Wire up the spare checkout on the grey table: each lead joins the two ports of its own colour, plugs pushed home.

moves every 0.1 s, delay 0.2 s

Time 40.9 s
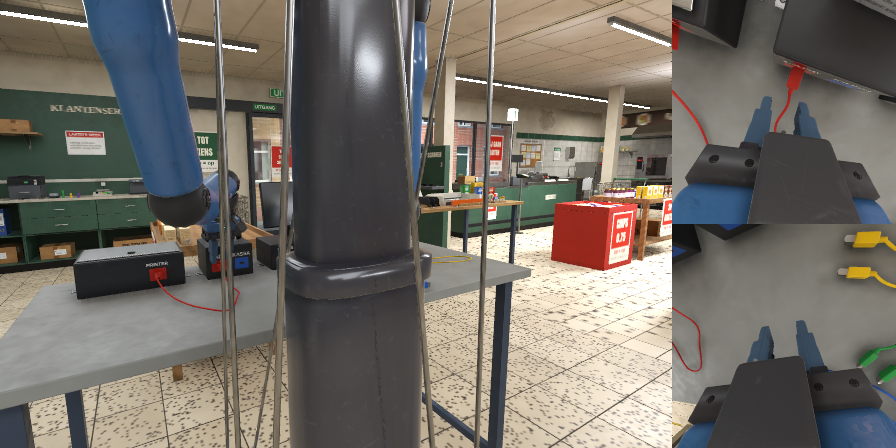C508 R499557516461590518584526547032e528517428 L416561503482596523576498565032e431509410

R512499507 L497499494498483496500
R504499502 L497500494499483495500
L496500494499484495500
R500500500 L496500494499484495500
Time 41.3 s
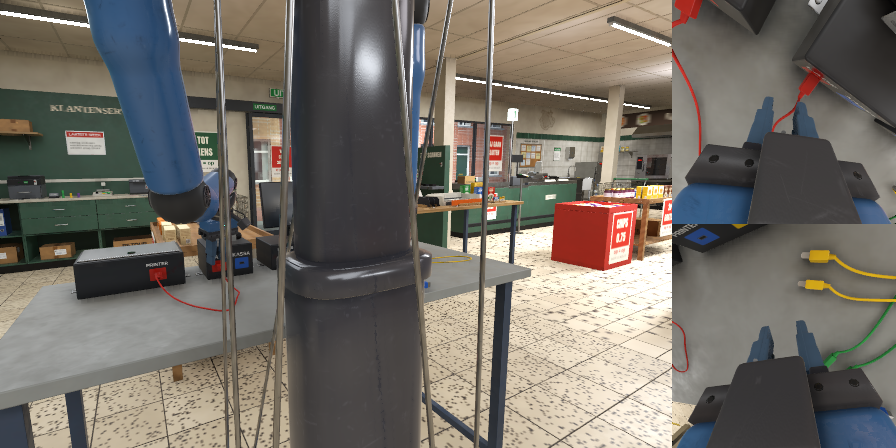C508 R507557522462591518584526547032e528517432 L415561501483597516556497583028e430509412

L497500495499483496500
L497500495500483496500
L497500495500484495500
L497500495500484495500
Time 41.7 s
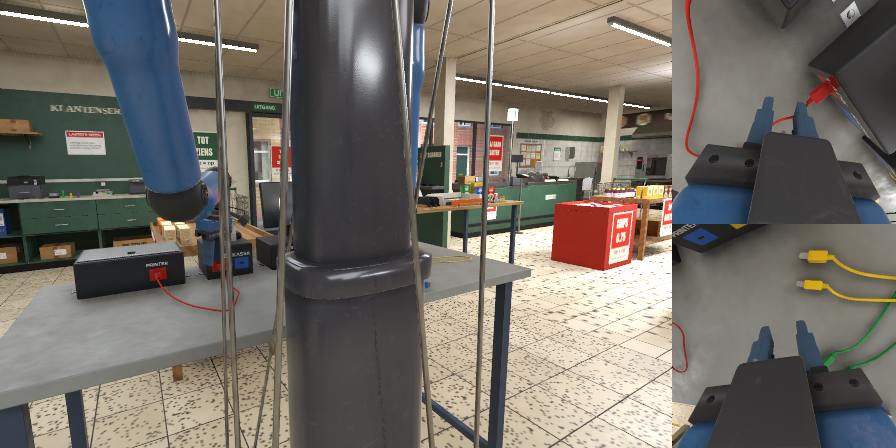C508 R507557522462591518585526547032e528517432 L413561499487599510533495594028e429508413

L497500495501484496500
L497500495501484496500
L497500496501484495500
L497500496502484495500
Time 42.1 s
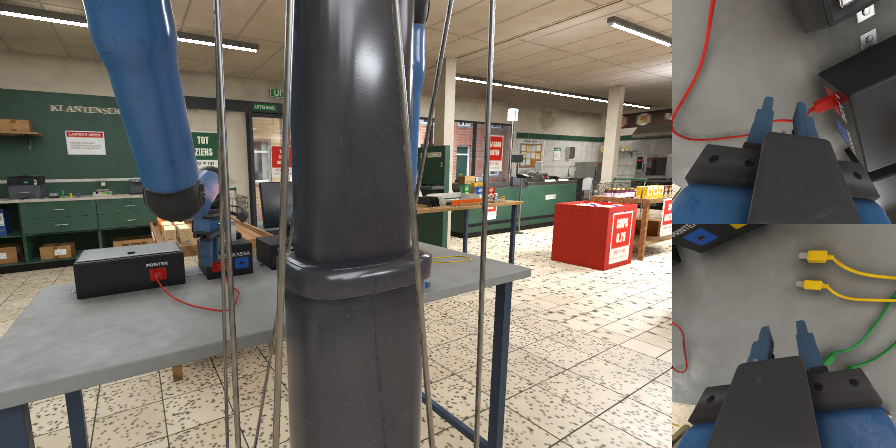C508 R507557522462591518585526547032e528517432 L412562496492599508508492599028e428508413

L497500496502485496500
L497500496502487497500
L498500498501491498500
L499500499501495499500
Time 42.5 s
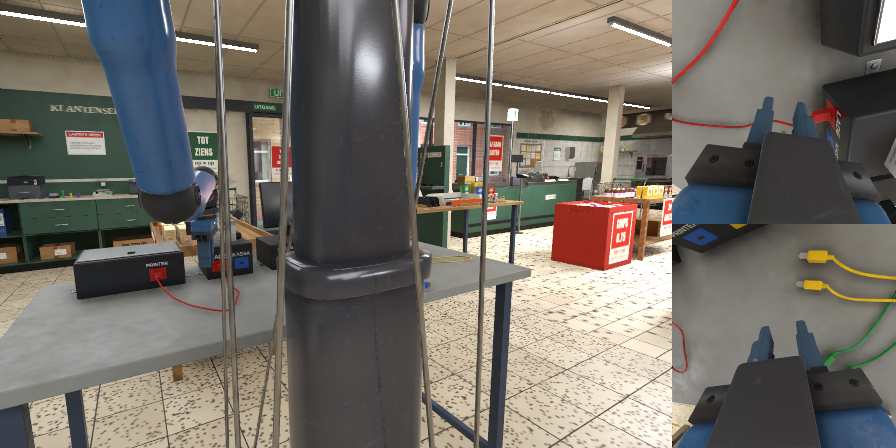C508 R507557522462591518585526547032e528517432 L410562495497600509483490598028e427509411

hold
hold
hold
B500498500
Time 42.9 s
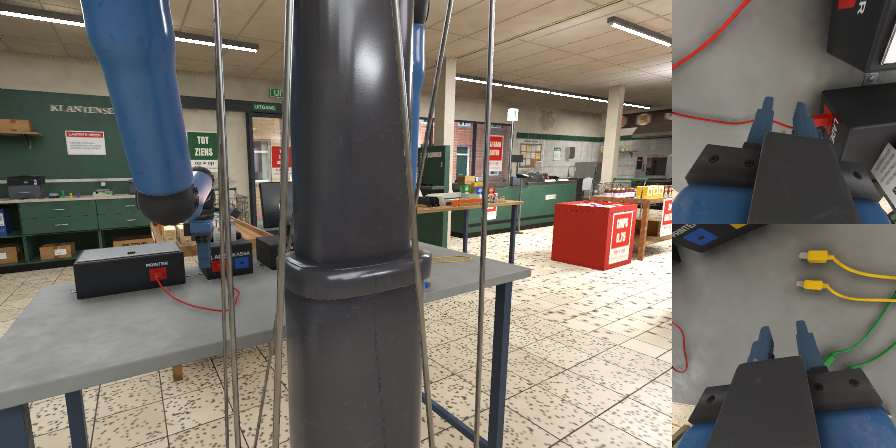C508 R507557522462591518585526547032e528517432 L410562494498599510477490597028e426509410

B500494500
B500488500
B500480500
B499473500
B499468500
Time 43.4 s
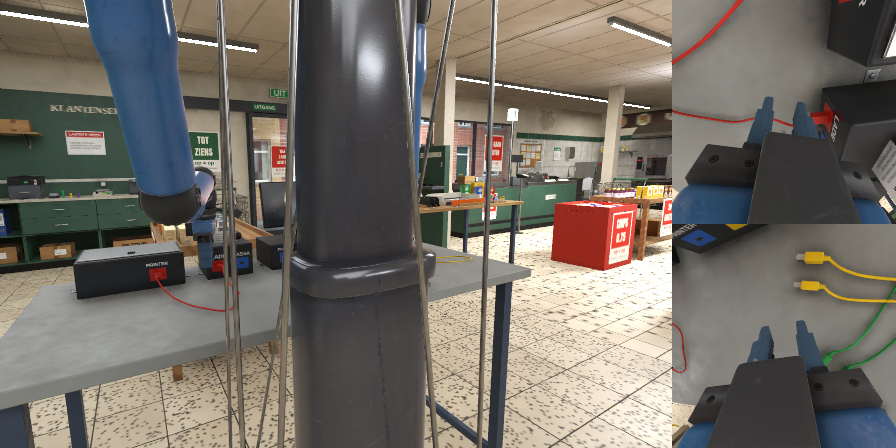C508 R510556523462591519585526547032e533517435 L412562496498599510477489597028e431509413

B499463499
L501499500 B500458499
B499454500
B499451500
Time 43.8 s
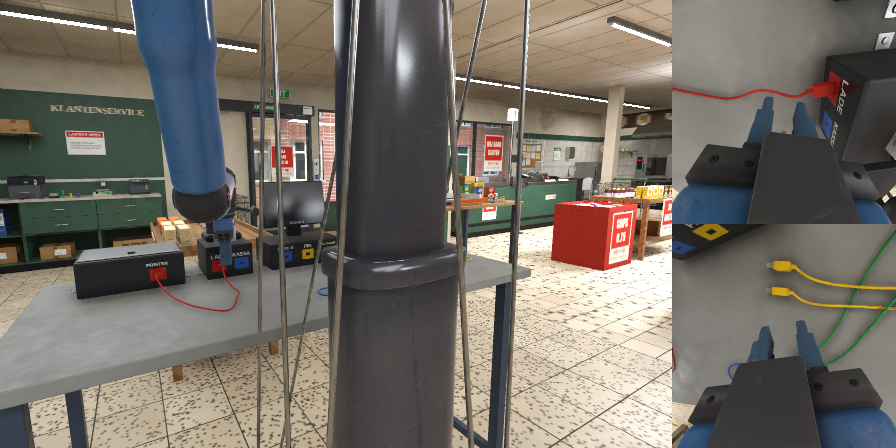C508 R524557531462591519585526546032e547517442 L427562503498599510477490597028e445509420

B499448500
B500446500
B499444500
B499443499
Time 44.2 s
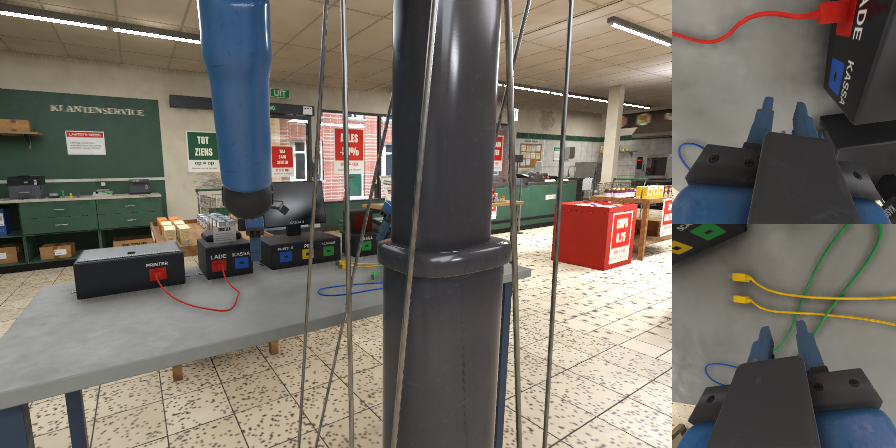C508 R544557541462591519585526546032e568517453 L446562514498599510477490597028e466509431

B499444499
B499445500
B499446500
B499449500
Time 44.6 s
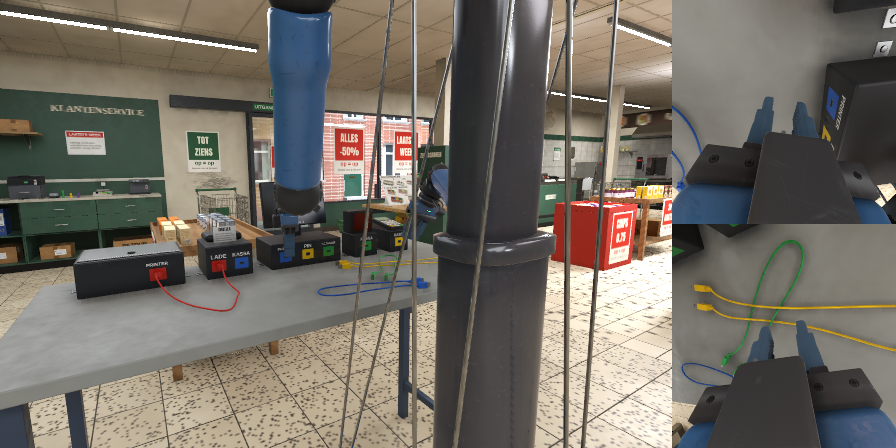C508 R567557553462591518585526546032e590517465 L469562526497599510477490597028e488509443

B499453500
B499457500
B500461499
B500466499
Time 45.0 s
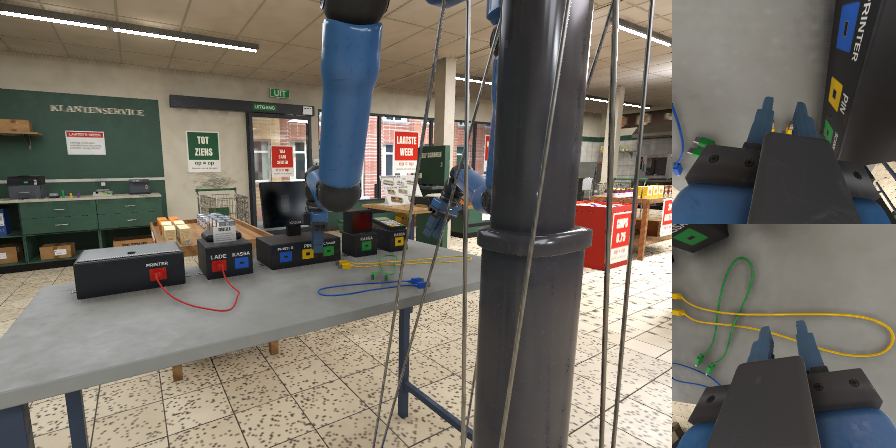C508 R587557564462591518585526546032e609517475 L489562537497599510477490597028e508509453

B499471500
B499477500
B500484500
B500491500
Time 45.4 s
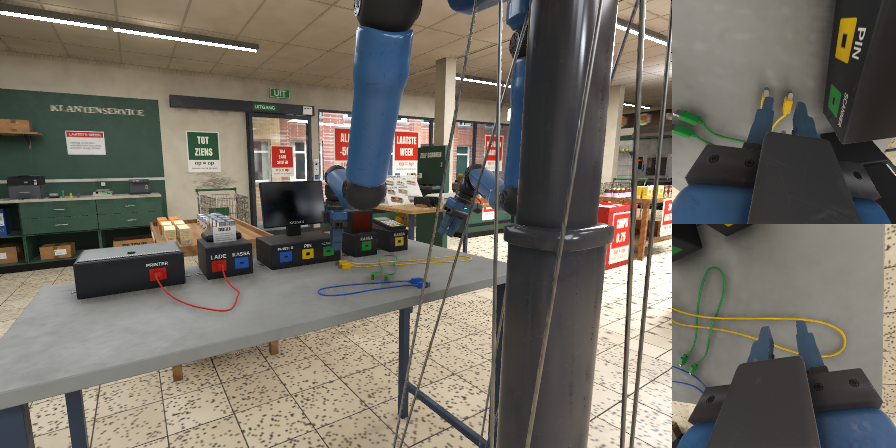C508 R600557571462591518585526546032e621517481 L502562543497599510477490597028e520509459

hold
hold
hold
hold
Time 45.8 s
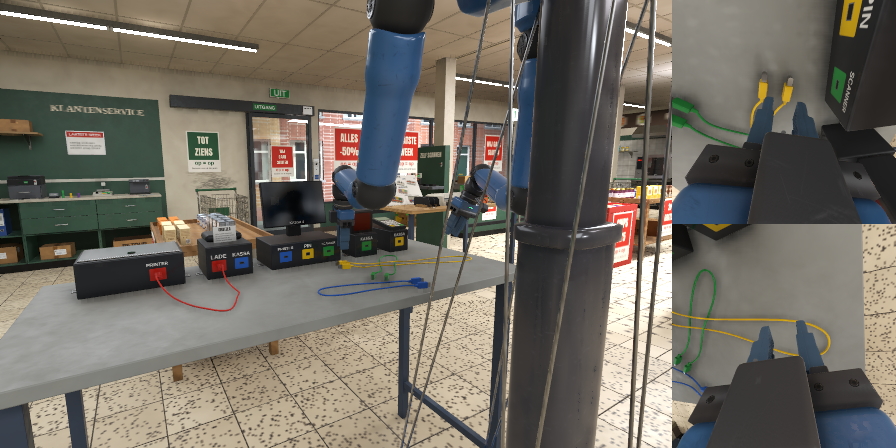C508 R603557572462591518585526546032e623517482 L506562545497599510477490597028e521509460

hold
hold
hold
hold
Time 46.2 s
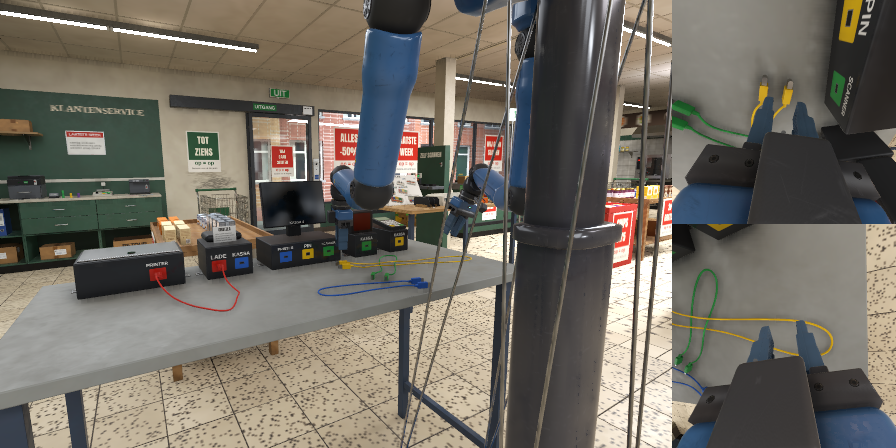C508 R603557572462591519585526546032e623517482 L505562545498599510477490597028e521509460

hold
hold
L498504500
L497508501
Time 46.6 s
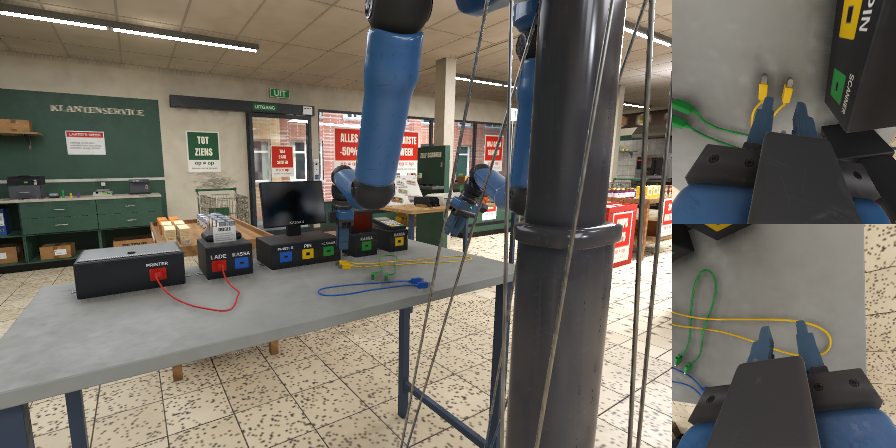C508 R603557572462591519585526546032e623517482 L505562545498599510477490597028e522509460

L496511502
L494513503
L493514503
L493515502
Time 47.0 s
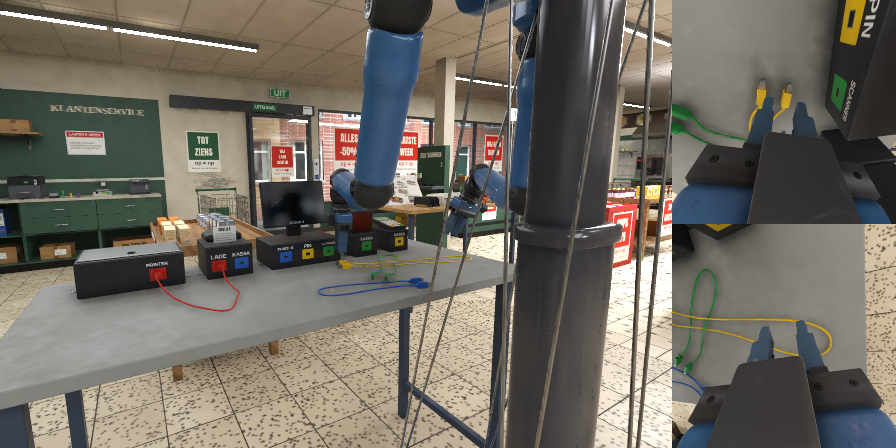C508 R603557572462591519585526546032e623517482 L504566545498599510477490597028e521509461

L495517501
L498517502
L499513502
L500508501
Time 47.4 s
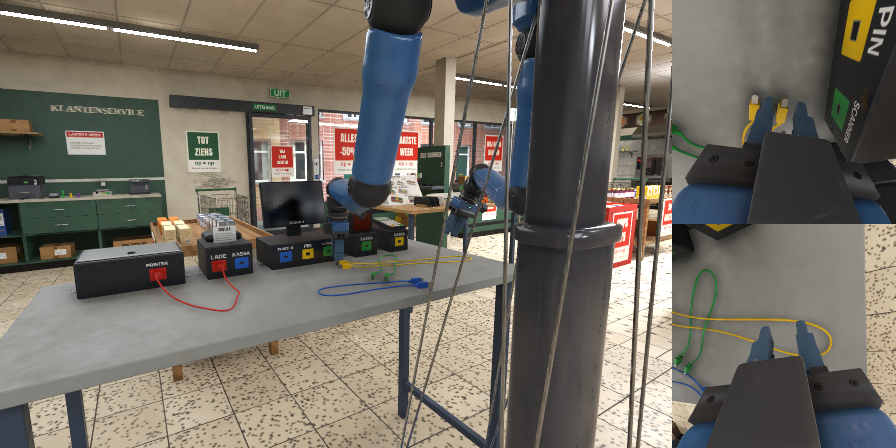C508 R603557572462591519585526546032e623517482 L501573547498599510477490597028e520508463

L500504500
hold
hold
L500499500500500500472
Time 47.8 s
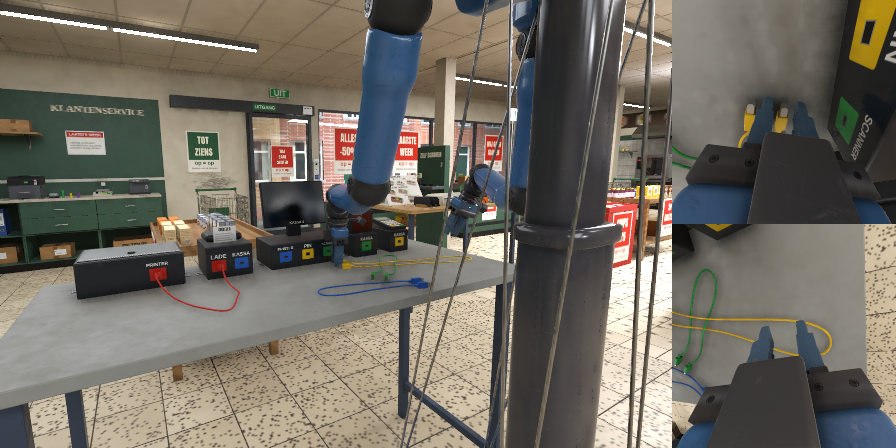C508 R603557572462591519585526546032e623517482 L501577547498599510477490597028e520508464

L500500500
hold
hold
hold
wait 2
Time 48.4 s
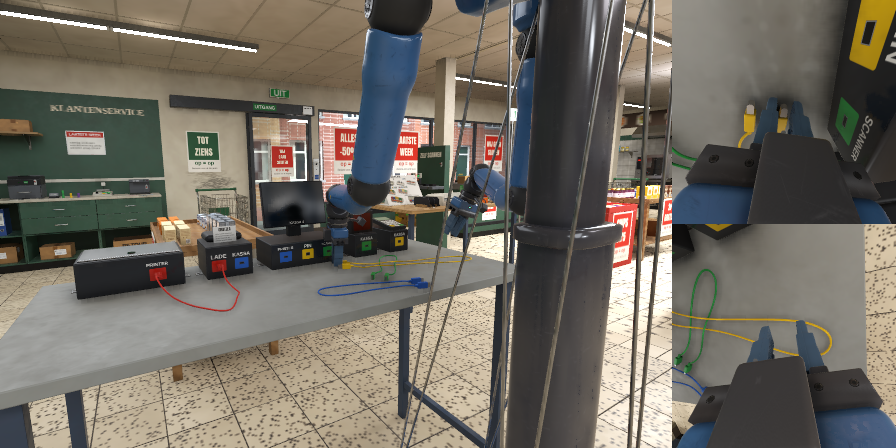C508 R603557572462591519585526546032e623517482 L501576547498599510477490597013e520507464

hold
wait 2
L500494499
L501487499501501500500
L504482500502503500500
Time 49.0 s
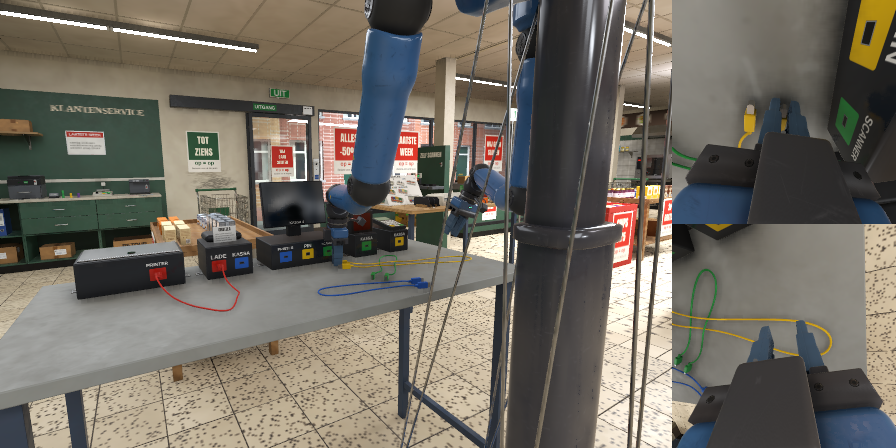C508 R603557572462591519585526546032e623517482 L501576547497599510477490597012e520508463

L508479501503506501500
R498500499 L512485503506510501500
R496500498500500501500 L515493506508512501500
R491499495499500502500 L517496508509513501500
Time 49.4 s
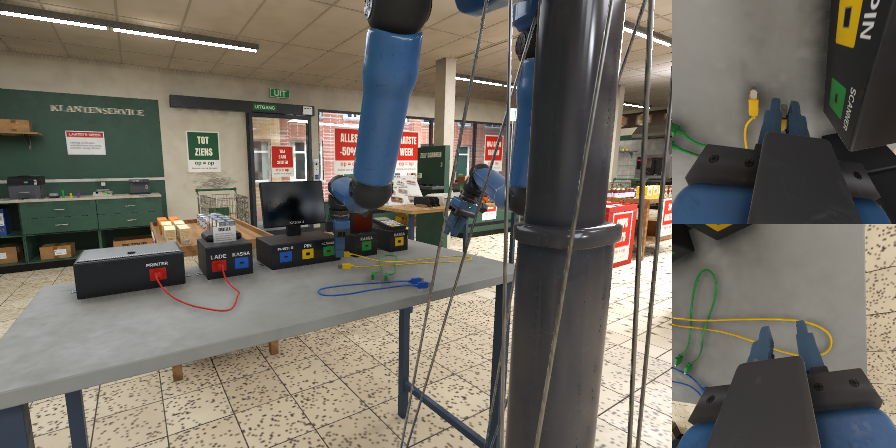C508 R602557572462591519585526546032e623517482 L504568548498599516487484598012e521510460

R486499493498500503500 L517497508510514501500
R482499492498500503500 L517498508510515500500
R481499491498500504500 L517497508509515499500
R480499490497500504500 L518497508509514499500
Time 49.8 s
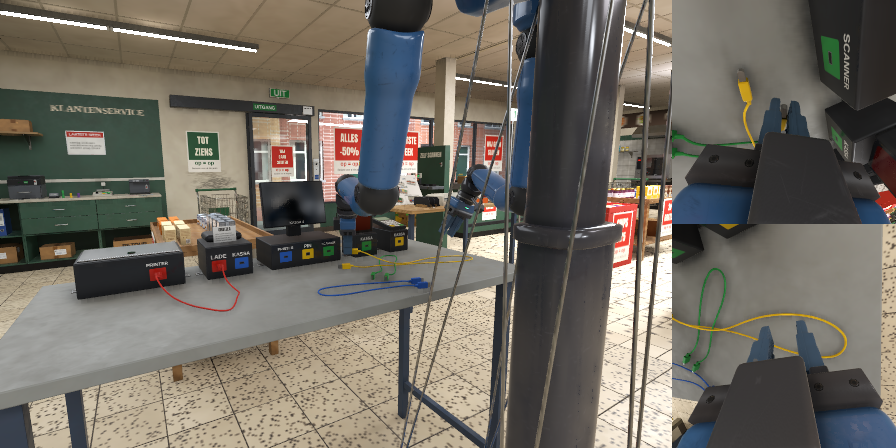C508 R597557569459589517584530545032e623517481 L512567551502595530508469595012e524512454

R481499491497500504500 L519497508510514498500
R481499491498500504500 L519497507510514498500
R481499491498500504500 L518496507509514497500
R480499491498500504500 L518496507509514497500
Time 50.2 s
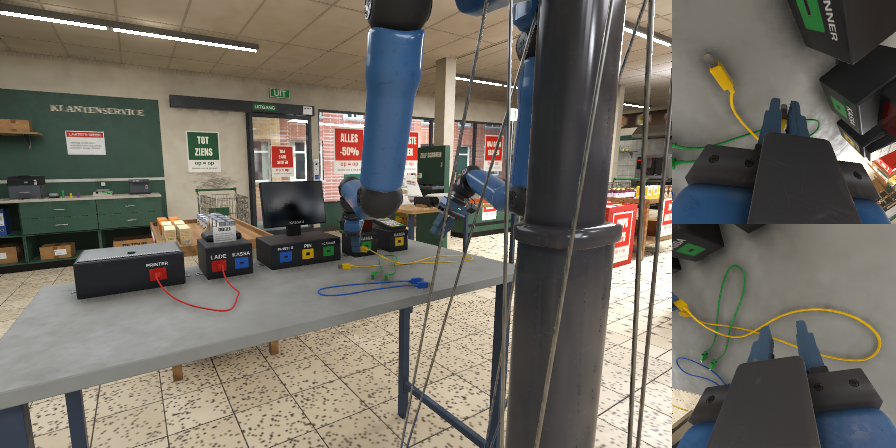C508 R588556566453587514582537544032e623517479 L520565554513590542527456586012e525513450

R481499491498500504500 L518497506509514496500
R481499491498500504500 L519497506508515495500
R481499491498500504500 L519496506508515495500
R481499491497500504500 L520496506508514495500
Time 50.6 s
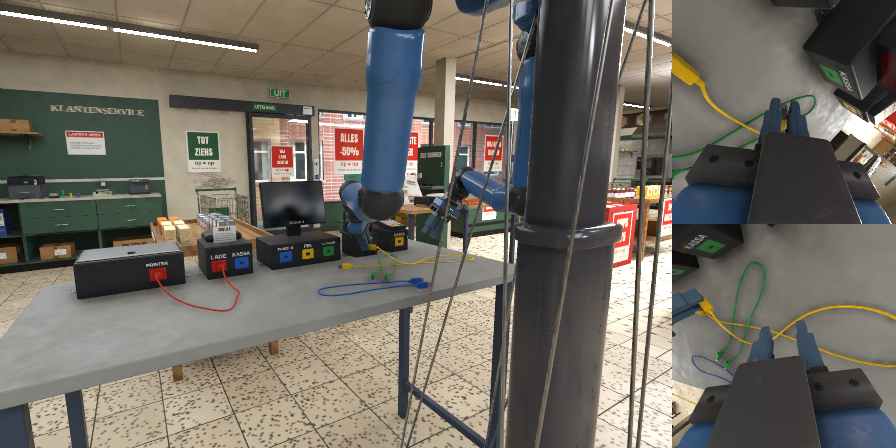C508 R579556562448585511579543543032e623517478 L529564557529582549541443571012e524514449

R481499491497499504500 L520496506508514495500
R481499492498500504500 L520496506508514494500
R481499492498500504500 L519496505507514493500
R481499491498500504500 L519496504506515493500
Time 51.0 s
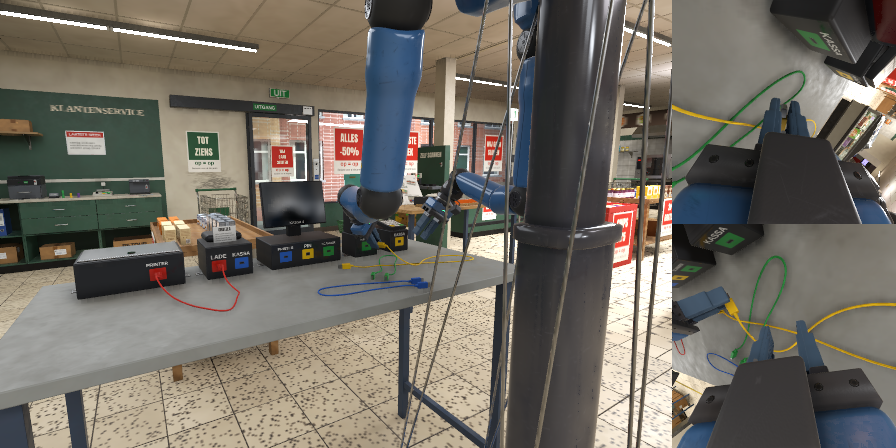C508 R570556559443582508577549541032e623517477 L538562559547573550550432553012e524513451

R481498491498500504500 L519496504506515493500
R481499491498500503500 L518495505506513493500
R483499492498500503500 L517496503505512494500
R488499494498500503500 L513497502503509495500
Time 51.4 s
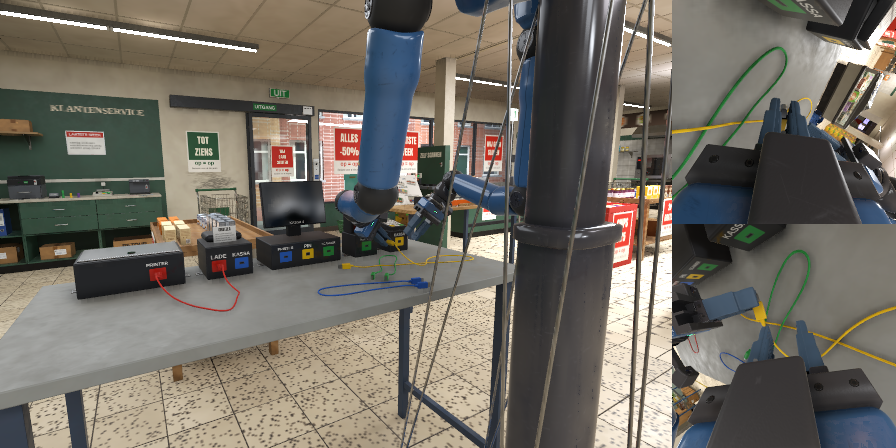C508 R561555555439579506574554540032e623518476 L546561561564563544552422535012e522511457

R493499496 L508498502502506497500
R497499499
L501499500500501499500
hold
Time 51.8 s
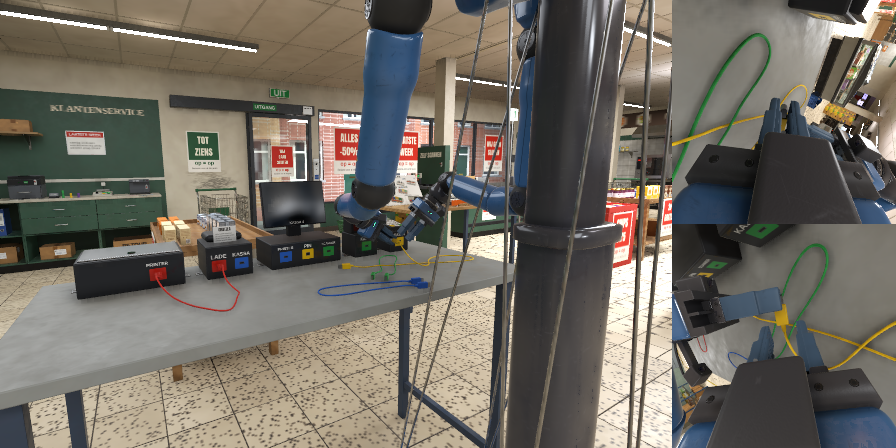C508 R557555553437577504572557539032e623517476 L550560561572558539551418528012e522509461

hold
R498503500
R495506500
R492508499499499500500
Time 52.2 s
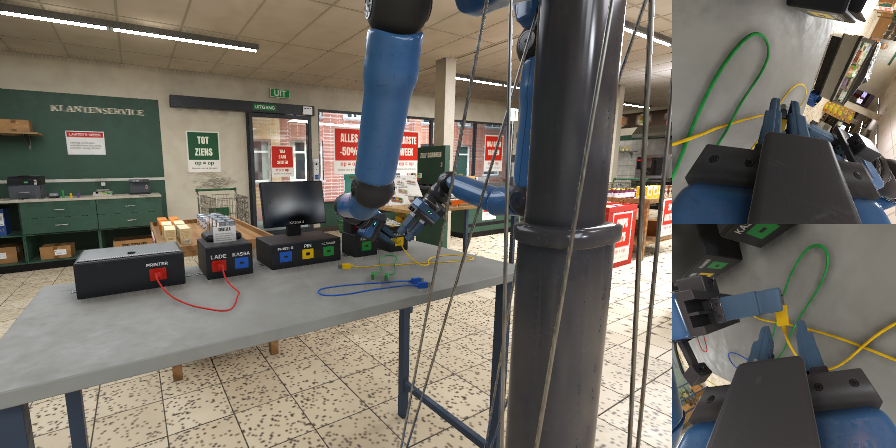C508 R557556553437577504572557539032e623517476 L550560561572557539550418528012e522509462

R490510499
R491509500499500499500
R495506500
R498503500
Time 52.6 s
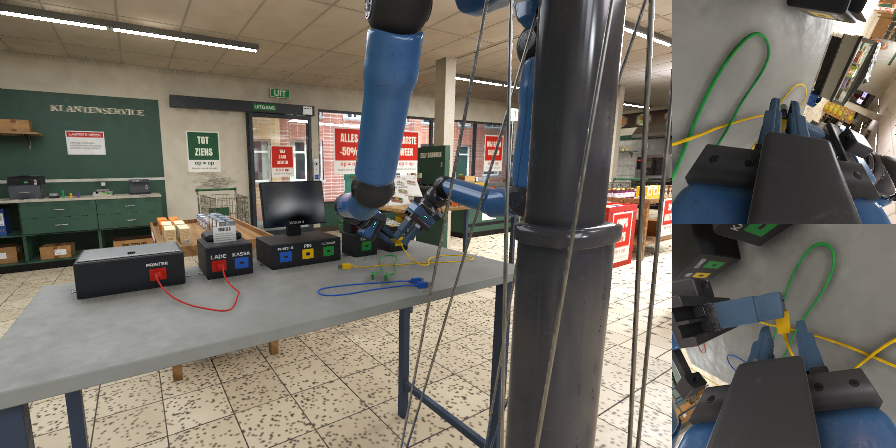C508 R553560553437578503572557539032e622517478 L550560561572557539550418528012e522509462

hold
hold
R500499499500500500468
hold
R499500500
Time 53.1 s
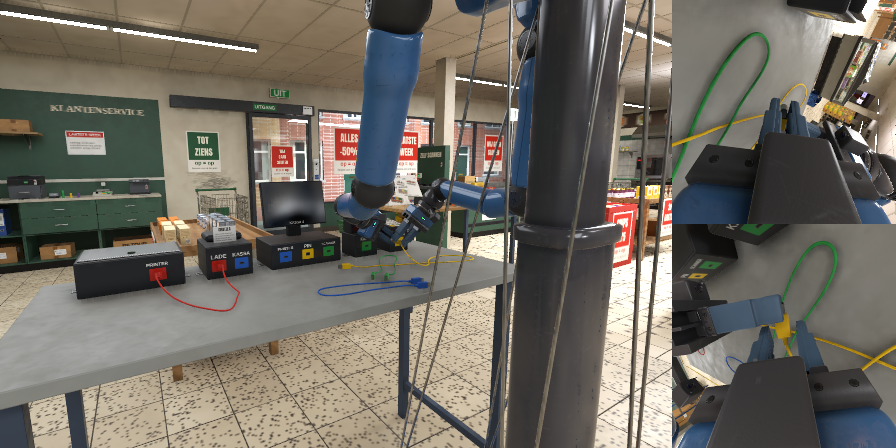C508 R553560553437578503573557538032e622517479 L550560561572557539550418528012e522509462

hold
R500500500
hold
hold
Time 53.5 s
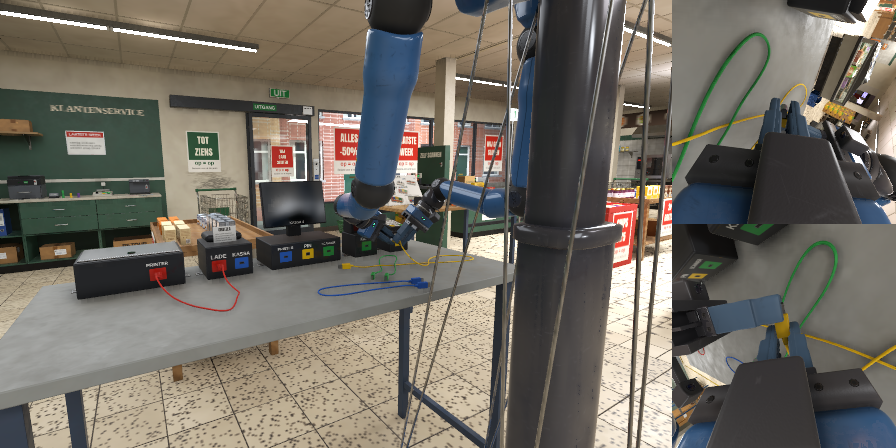C508 R552561553437578503573557538016e621517479 L550560561572557539550418528012e522509462

hold
L500500499500500500516
hold
hold
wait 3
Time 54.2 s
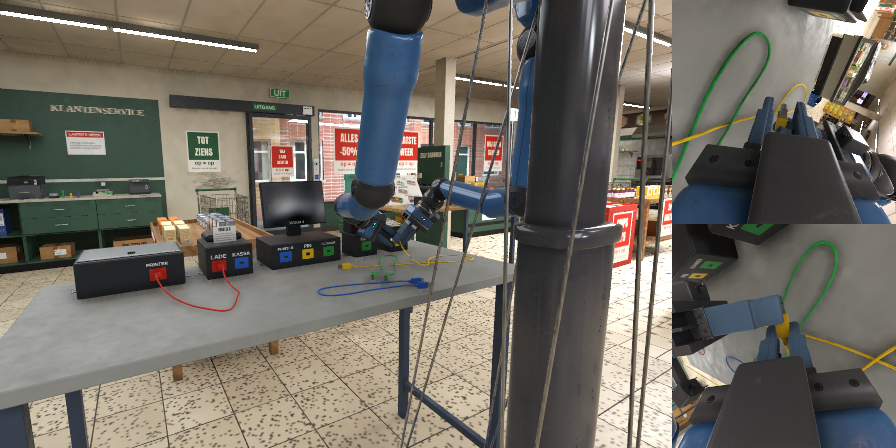C508 R552561553437578503573557538016e621517479 L550560561572557539550418528028e522509461

L498497499
L493494496
L488491492500499502500
R501500500 L484489487499498504500
R503500504502500498500 L484492483498497507500
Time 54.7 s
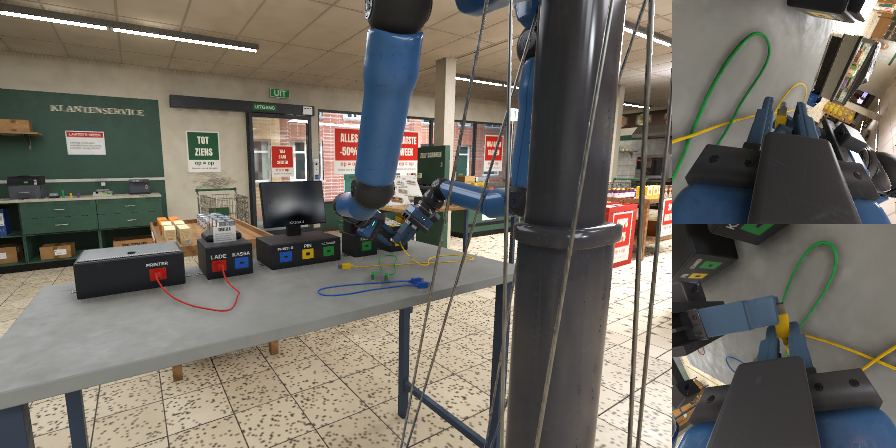C508 R552561553437578503573557538016e621517479 L548558560572558539551418528028e521510459

R507501509504500495500 L487497482498496511500
R511501515505500492500 L490501481497496513500
R515502521507500489500 L491502481497495515500
R517503524508500487500 L490502481497495516500
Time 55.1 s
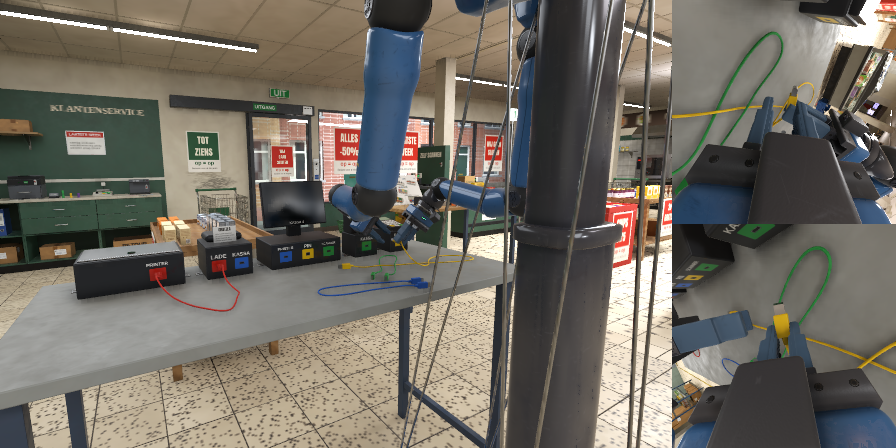C508 R555561556442581506575552540016e621517481 L541556553561568541560427532028e523513449

R517503525509500486500 L489502480497495516500
R517502525509500486500 L489502480498496515500
R517501525509500486500 L489501480498496516500
R516502526509500487500 L489501480498496516500
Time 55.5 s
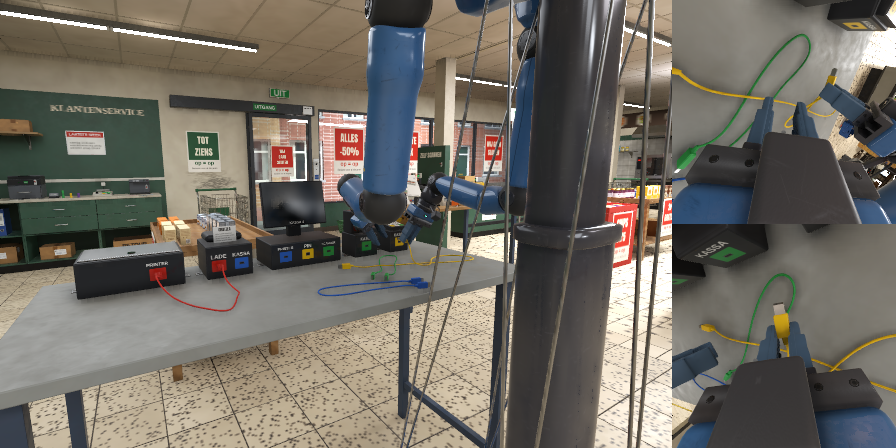C508 R563562567459590515584531545016e619517485 L536556544539582542573444540028e526516439

R515504527508500487500 L489501480498497516500
R511506527507500489500 L490500481498498515500
R504509525505500492500 L492500485498498513500
R498511521503500495500 L494500490499498509500
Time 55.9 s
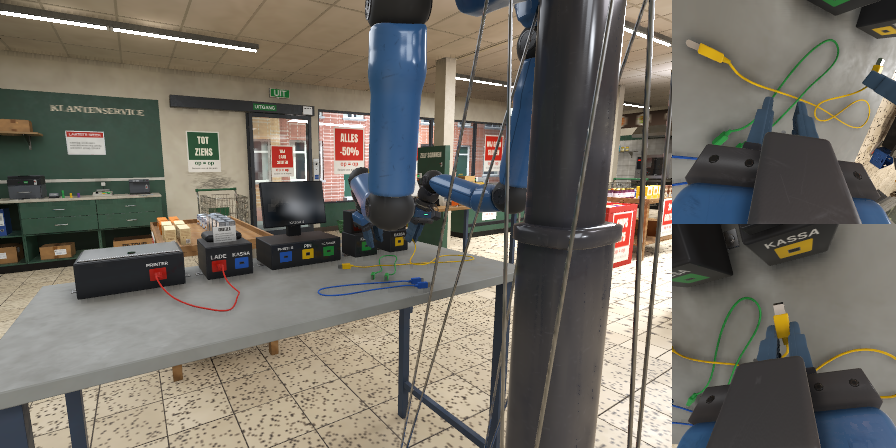C508 R570564578478594526587507548016e616516491 L531557535516589542582464545028e528517431

R493510517 L497500494499499504500
R493508512 L499500498500500502500
R495506508
R497503504
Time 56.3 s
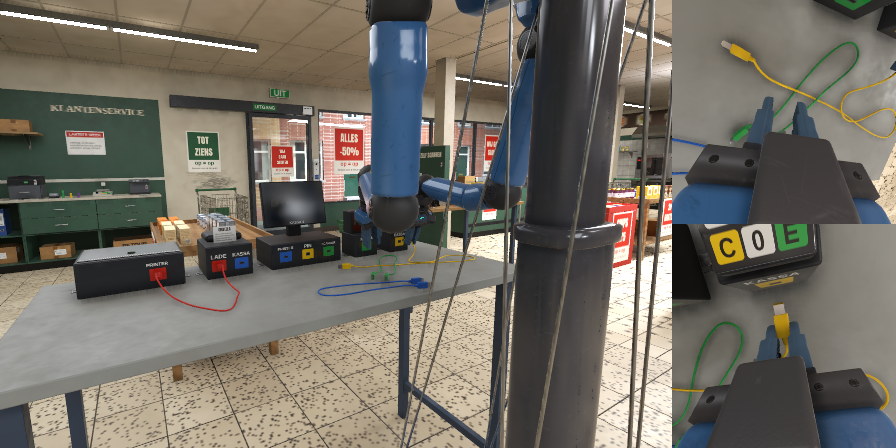C508 R569569587484594529588500548016e612514498 L528557532505591542584474547028e528517428

hold
hold
hold
hold
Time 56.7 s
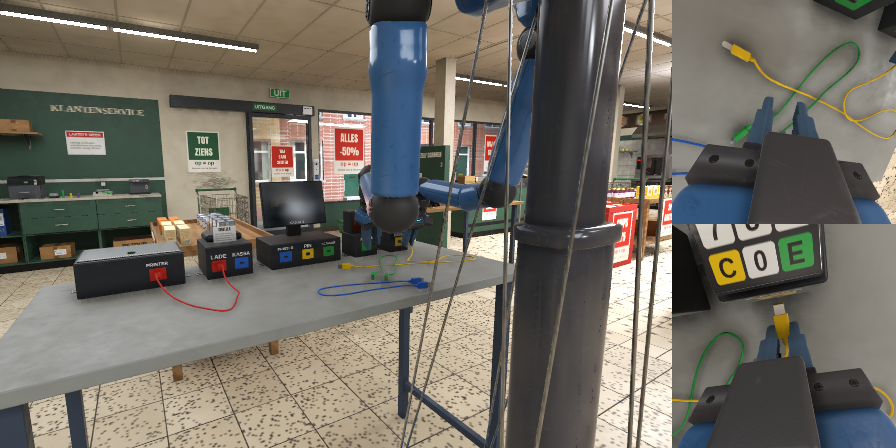C508 R568570589483594530588500548016e612513499 L528557532504591542585474547028e528517428

R499499502
R498499504
R498500505
R497500505
R497499505501500500500
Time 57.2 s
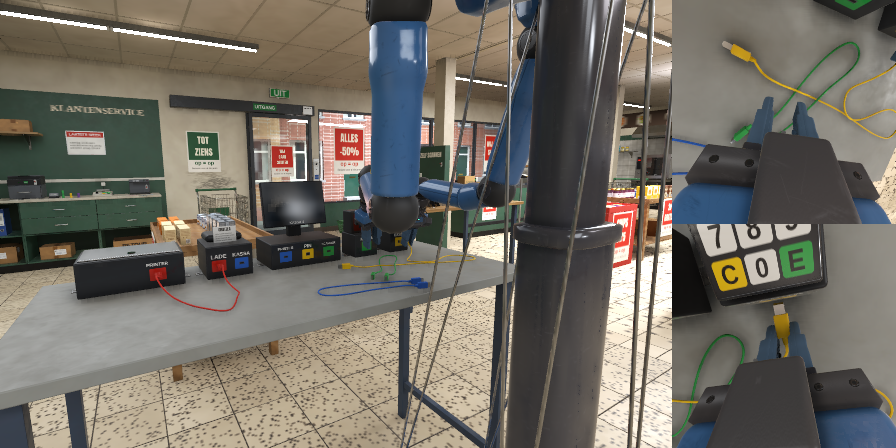C508 R567570590483594530588500548016e611513501 L528557532504591542585474547028e528517428

R497499504
R498499503
hold
hold
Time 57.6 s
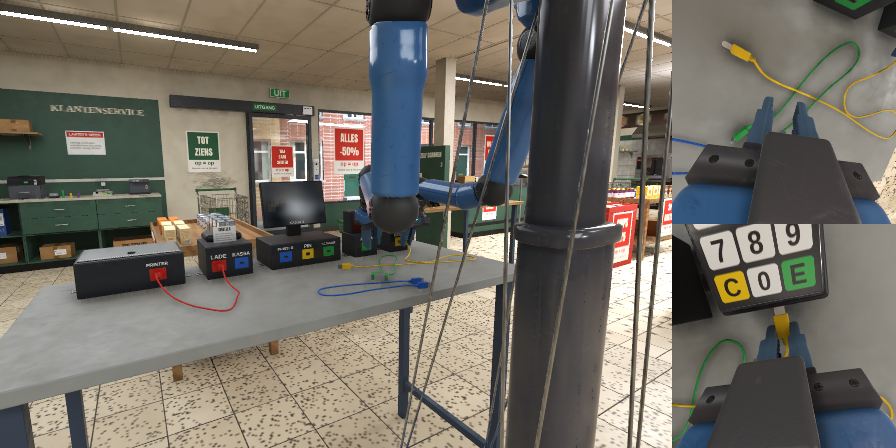C508 R567570592484594530588500548016e610512502 L529557531504591542585474546028e528517428

hold
R497499505
R495499509
R494499511
R493499512
